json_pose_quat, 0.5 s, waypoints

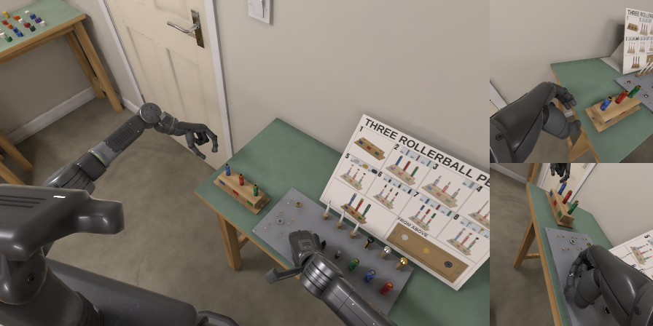R 370 -257 1, 10 5 -99, 92 38 11, 0, tips 18 35 106, 19 53 108, 6 43 71, -10 41 62, -21 40 57. L 614 89 59, -37 -56 -74, -84 54 1, 30, tips 15 -25 124, 23 -69 125, 6 -69 125, -10 -40 66, -21 -39 60. Base. Camera 17 -259 868, 57 21 -79, 29 -96 -5
{"right": {"position": [0.370, -0.257, 0.001], "rotation": [0.029, 0.553, 0.832, 0.047], "gripper": 0.000, "thumb": [0.018, 0.035, 0.106], "index": [0.019, 0.053, 0.108], "middle": [0.006, 0.043, 0.071], "ring": [-0.010, 0.041, 0.062], "little": [-0.021, 0.040, 0.057]}, "left": {"position": [0.614, 0.089, 0.059], "rotation": [0.316, 0.446, -0.820, 0.168], "gripper": 0.030, "thumb": [0.015, -0.025, 0.124], "index": [0.023, -0.069, 0.125], "middle": [0.006, -0.069, 0.125], "ring": [-0.010, -0.040, 0.066], "little": [-0.021, -0.039, 0.060]}, "base": [0.000, 0.000, 0.000]}

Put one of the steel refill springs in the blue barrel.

{"right": {"position": [0.372, -0.256, 0.032], "thumb": [0.018, 0.036, 0.105], "index": [0.019, 0.052, 0.107], "little": [-0.021, 0.039, 0.057]}, "left": {"thumb": [0.015, -0.024, 0.124], "middle": [0.006, -0.070, 0.125], "ring": [-0.010, -0.040, 0.067], "little": [-0.022, -0.039, 0.060]}}
